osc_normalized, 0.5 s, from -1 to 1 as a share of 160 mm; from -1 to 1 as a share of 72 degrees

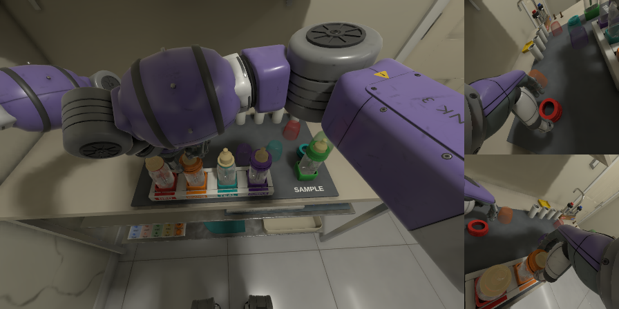R 418 90 144, 0 0 -100, 69 -73 0, 43, tips 10 18 124, 25 75 125, 6 77 125, -10 43 55. L 602 190 59, 0 0 -100, -52 86 0, 64, tips 15 -7 124, 24 -86 126, 6 -86 126, -10 -40 66. Base. Head -3 53. Camera 166 -4 488, 61 -3 -80, -5 -100 0

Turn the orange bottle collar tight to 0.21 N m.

[-0.002, -0.002, 0.015, 0.000, 0.002, 0.080, 0.05, -0.091, -0.178, 0.044, 0.017, 0.087, 0.014, 0.002, 0.094, 0.025, 0.000, 0.000, 0.000, -0.001, -0.001, -0.146, 0.000, 0.000, 0.000, -0.27, 0.000, -0.019, 0.000, 0.000, 0.007, 0.000, 0.000, 0.014, 0.000, 0.000, 0.000, 0.000, 0.000, 0.000, 0.000, 0.000, 0.000]
